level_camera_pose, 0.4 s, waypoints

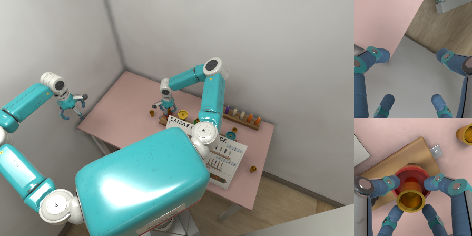R -56 1053 734, 0 100 0, 20 0 98, 43, tips 0 -30 123, 27 0 123, 0 26 123, -27 0 123. L -499 842 579, 0 100 1, 77 1 -63, 78, tips 0 45 123, 45 0 123, 0 -45 123, -45 0 123. Base. Camera 1177, 0 84 54, 100 0 0
R486763434500600500520500598043t500500500i500500500m500500500r500500500 L375711395500600501577501437078t500500500i500500500m500500500r500500500 B500500500

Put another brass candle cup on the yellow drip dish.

R486763434500600500520500598061t500493500i510500500m500511500r491500500 Lm500499500
